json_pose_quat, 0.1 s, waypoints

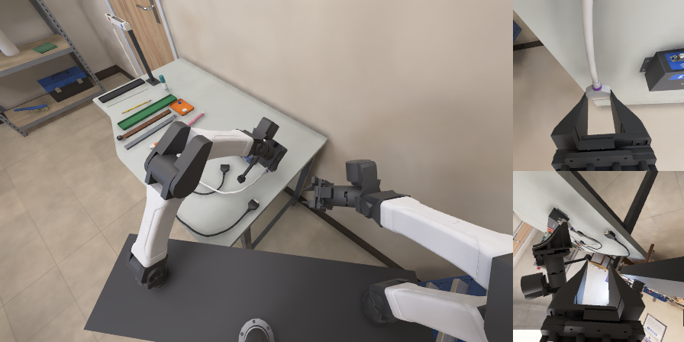R 337 -114 910, 23 81 -54, -93 3 -36, 37. L 496 9 832, 42 -43 -80, 64 76 -6, 39. Camera 24 9 1494, 55 7 -83, 12 -99 0
{"right": {"position": [0.337, -0.114, 0.910], "rotation": [0.437, -0.668, 0.569, 0.198], "gripper": 0.037}, "left": {"position": [0.496, 0.009, 0.832], "rotation": [0.285, 0.317, 0.894, -0.137], "gripper": 0.039}}

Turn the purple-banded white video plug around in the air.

{"right": {"position": [0.343, -0.107, 0.905], "rotation": [0.480, -0.699, 0.501, 0.171]}, "left": {"position": [0.479, 0.003, 0.846], "rotation": [0.271, 0.389, 0.863, -0.177], "gripper": 0.029}}
